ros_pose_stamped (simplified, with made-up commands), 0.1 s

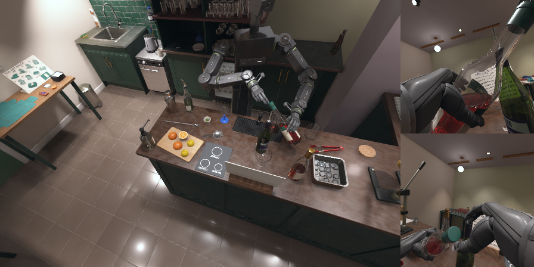R 588 2 339, 52 57 -63, 84 -23 49, 49, tips 13 9 104, 20 69 105, 5 70 105, -8 34 55, -18 33 50. L 701 115 207, 53 -63 -57, -73 -1 -68, 70, tips 13 5 104, 16 -83 106, 3 -74 107, -10 -75 103, -23 -79 90. Base. Camera 1430 -316 1141, -61 -8 -79, 0 99 -10
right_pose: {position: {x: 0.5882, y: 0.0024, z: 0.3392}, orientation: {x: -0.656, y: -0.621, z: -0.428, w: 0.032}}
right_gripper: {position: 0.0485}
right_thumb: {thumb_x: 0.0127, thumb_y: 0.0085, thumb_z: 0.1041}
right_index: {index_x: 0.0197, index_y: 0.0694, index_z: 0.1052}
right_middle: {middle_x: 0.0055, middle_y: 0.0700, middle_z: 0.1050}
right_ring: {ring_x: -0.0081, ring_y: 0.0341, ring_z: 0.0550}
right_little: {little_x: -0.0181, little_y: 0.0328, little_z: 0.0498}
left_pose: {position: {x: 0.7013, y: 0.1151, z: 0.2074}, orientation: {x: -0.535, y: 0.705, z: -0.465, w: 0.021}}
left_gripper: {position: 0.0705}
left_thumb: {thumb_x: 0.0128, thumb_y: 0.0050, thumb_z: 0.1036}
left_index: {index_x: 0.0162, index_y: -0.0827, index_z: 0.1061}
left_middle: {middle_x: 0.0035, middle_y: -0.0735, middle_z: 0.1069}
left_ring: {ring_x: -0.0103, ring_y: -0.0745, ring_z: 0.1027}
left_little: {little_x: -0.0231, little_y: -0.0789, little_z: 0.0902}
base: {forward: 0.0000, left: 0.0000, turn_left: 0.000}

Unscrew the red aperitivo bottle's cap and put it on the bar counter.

right_pose: {position: {x: 0.5874, y: 0.0042, z: 0.3384}, orientation: {x: -0.658, y: -0.619, z: -0.428, w: 0.028}}
right_gripper: {position: 0.0486}
right_thumb: {thumb_x: 0.0128, thumb_y: 0.0088, thumb_z: 0.1041}
right_index: {index_x: 0.0199, index_y: 0.0693, index_z: 0.1055}
right_ring: {ring_x: -0.0081, ring_y: 0.0342, ring_z: 0.0551}
right_little: {little_x: -0.0181, little_y: 0.0331, little_z: 0.0497}
left_pose: {position: {x: 0.7001, y: 0.1155, z: 0.2098}, orientation: {x: -0.535, y: 0.706, z: -0.464, w: 0.024}}
left_gripper: {position: 0.0554}
left_thumb: {thumb_x: 0.0174, thumb_y: -0.0543, thumb_z: 0.0934}
left_index: {index_x: 0.0165, index_y: -0.0527, index_z: 0.1071}
left_middle: {middle_x: 0.0034, middle_y: -0.0564, middle_z: 0.1037}
left_ring: {ring_x: -0.0104, ring_y: -0.0740, ring_z: 0.1021}
left_little: {little_x: -0.0230, little_y: -0.0789, little_z: 0.0902}
base: {forward: 0.0000, left: 0.0001, turn_left: 0.000}
